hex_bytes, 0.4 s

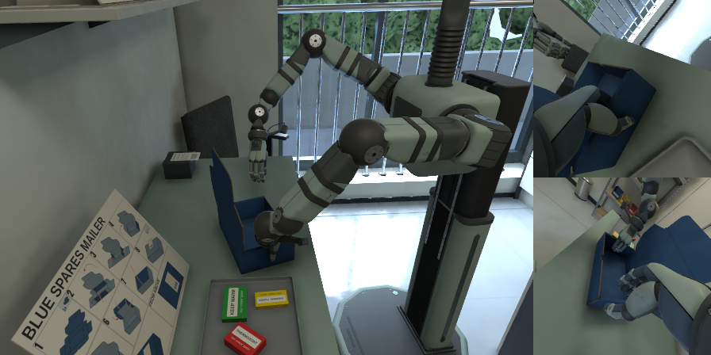R -24 544 1004, 9 100 -2, -19 0 -98, 35, tips 13 16 105, 17 63 106, 3 63 105, -10 63 102. L 1 658 744, 1 100 0, 6 0 -100, 3, tips 13 -32 104, 13 -49 105, 3 -46 105, -10 -43 101. Base. Camera 693, -1 48 88, 100 2 0

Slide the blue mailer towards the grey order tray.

8038117FD80080080092B8008008008008008008008008008008008007FD810805800800800FFF800800800800800800800800800800800800802805802
